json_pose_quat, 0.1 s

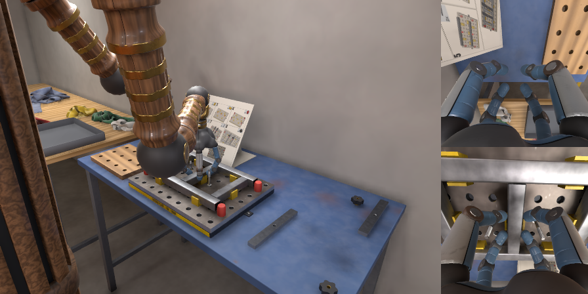R 518 50 930, 1 0 -100, 69 72 0, 45, tips 0 -34 179, 35 2 178, 2 31 177, -34 -2 178. L 680 512 1058, 0 0 -100, -71 -71 0, 42, tips 0 31 179, 31 0 179, 0 -30 179, -31 0 179. Base. Camera -163 -663 1454, 69 61 -39, 67 -74 1
{"right": {"position": [0.518, 0.050, 0.930], "rotation": [0.003, 0.371, 0.929, 0.001], "gripper": 0.045, "thumb": [0.000, -0.034, 0.179], "index": [0.035, 0.002, 0.178], "middle": [0.002, 0.031, 0.177], "ring": [-0.034, -0.002, 0.178]}, "left": {"position": [0.680, 0.512, 1.058], "rotation": [0.002, 0.924, -0.382, 0.002], "gripper": 0.042, "thumb": [0.000, 0.031, 0.179], "index": [0.031, 0.000, 0.179], "middle": [0.000, -0.030, 0.179], "ring": [-0.031, 0.000, 0.179]}, "base": [0.000, 0.000, 0.000]}

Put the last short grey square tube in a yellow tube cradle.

{"right": {"rotation": [0.003, 0.371, 0.929, 0.000], "gripper": 0.063, "thumb": [0.000, -0.040, 0.179], "index": [0.042, 0.000, 0.178], "middle": [0.000, 0.043, 0.179], "ring": [-0.041, -0.001, 0.179]}, "left": {"rotation": [0.001, 0.924, -0.382, 0.002]}}
